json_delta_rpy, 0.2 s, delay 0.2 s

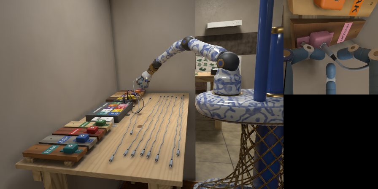R 681 -452 86, 66 -18 -73, 69 -24 69, 23, tips 0 -19 132, 17 11 132, -17 10 132. Base. Camera 244 1155 395, 25 -94 -23, -97 -24 -6

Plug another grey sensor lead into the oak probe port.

{"arm": {"position": {"x": -11.0, "y": 3.1, "z": 16.2}}}
